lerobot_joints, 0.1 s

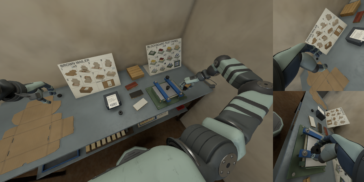R joints 139 81 30 65 71 -48 -161, 379 -535 161, 1 1 -100, 53 85 2, 25, tips 12 20 104, 20 57 105, 6 59 105, -8 36 46. L joints 160 47 37 118 51 -10 -34, 485 241 349, 0 0 -100, -99 17 0, 36, tips 12 -15 104, 20 -63 105, 6 -63 105, -8 -34 55. Torso joints 820. Base. Head -23 53. Camera 123 -32 695, 56 -23 -80, -39 -92 0
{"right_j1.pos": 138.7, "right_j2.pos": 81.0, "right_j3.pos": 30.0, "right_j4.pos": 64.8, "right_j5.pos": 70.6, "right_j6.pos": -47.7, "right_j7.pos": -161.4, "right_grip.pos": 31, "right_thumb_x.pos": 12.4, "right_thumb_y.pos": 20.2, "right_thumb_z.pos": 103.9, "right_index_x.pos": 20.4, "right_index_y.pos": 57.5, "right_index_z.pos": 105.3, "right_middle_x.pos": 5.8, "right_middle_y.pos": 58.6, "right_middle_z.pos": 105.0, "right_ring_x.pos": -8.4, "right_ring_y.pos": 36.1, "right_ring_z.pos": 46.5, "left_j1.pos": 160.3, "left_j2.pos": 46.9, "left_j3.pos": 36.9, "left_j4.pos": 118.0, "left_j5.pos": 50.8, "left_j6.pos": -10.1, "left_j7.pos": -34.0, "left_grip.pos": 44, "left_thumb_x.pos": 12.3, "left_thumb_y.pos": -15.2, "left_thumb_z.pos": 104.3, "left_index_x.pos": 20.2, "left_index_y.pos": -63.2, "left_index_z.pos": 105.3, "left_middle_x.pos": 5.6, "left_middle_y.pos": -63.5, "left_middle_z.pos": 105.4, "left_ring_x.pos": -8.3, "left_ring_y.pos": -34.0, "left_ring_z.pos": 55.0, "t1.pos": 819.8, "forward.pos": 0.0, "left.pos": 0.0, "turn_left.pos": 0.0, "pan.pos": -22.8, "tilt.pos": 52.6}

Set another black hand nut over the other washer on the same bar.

{"right_j1.pos": 136.6, "right_j2.pos": 81.6, "right_j3.pos": 29.9, "right_j4.pos": 65.8, "right_j5.pos": 67.3, "right_j6.pos": -47.6, "right_j7.pos": -160.0, "right_grip.pos": 13, "right_thumb_x.pos": 12.8, "right_thumb_y.pos": 36.6, "right_thumb_z.pos": 99.1, "right_index_x.pos": 18.9, "right_index_y.pos": 50.3, "right_index_z.pos": 103.4, "right_middle_x.pos": 5.5, "right_middle_y.pos": 48.9, "right_middle_z.pos": 101.4, "right_ring_x.pos": -8.3, "right_ring_y.pos": 36.1, "right_ring_z.pos": 46.4, "left_j1.pos": 160.4, "left_j2.pos": 47.0, "left_j3.pos": 36.8, "left_j4.pos": 118.1, "left_j5.pos": 50.8, "left_j6.pos": -10.1, "left_j7.pos": -34.0, "left_grip.pos": 44, "left_thumb_x.pos": 12.2, "left_thumb_y.pos": -15.4, "left_thumb_z.pos": 104.2, "left_index_x.pos": 20.3, "left_index_y.pos": -63.3, "left_index_z.pos": 105.3, "left_middle_x.pos": 5.5, "left_middle_y.pos": -63.7, "left_middle_z.pos": 105.3, "left_ring_x.pos": -8.3, "left_ring_y.pos": -34.1, "left_ring_z.pos": 54.6, "t1.pos": 819.8, "forward.pos": 0.1, "left.pos": -0.1, "turn_left.pos": 0.0, "pan.pos": -22.8, "tilt.pos": 52.6}
